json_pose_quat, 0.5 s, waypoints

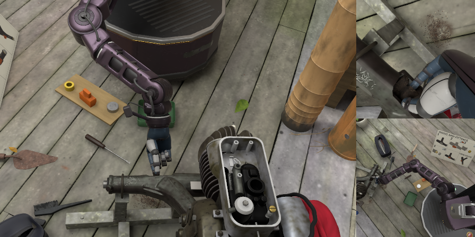R 591 -458 219, 84 -49 -23, -19 12 -97, 7, tips 12 25 104, 13 53 106, 5 37 62, -8 33 56, -18 33 50. Base. Camera 961 -812 1041, -44 47 -76, 63 77 11
{"arm": {"position": [0.591, -0.458, 0.219], "rotation": [0.310, -0.388, 0.680, -0.539], "gripper": 0.007, "thumb": [0.012, 0.025, 0.104], "index": [0.013, 0.053, 0.106], "middle": [0.005, 0.037, 0.062], "ring": [-0.008, 0.033, 0.056], "little": [-0.018, 0.033, 0.050]}, "base": [0.000, 0.000, 0.000]}

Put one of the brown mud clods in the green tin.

{"arm": {"position": [0.590, -0.458, 0.217], "rotation": [0.309, -0.389, 0.680, -0.539], "gripper": 0.000, "thumb": [0.012, 0.030, 0.104], "index": [0.013, 0.048, 0.105], "middle": [0.005, 0.037, 0.063], "little": [-0.018, 0.033, 0.051]}, "base": [0.000, 0.000, 0.001]}
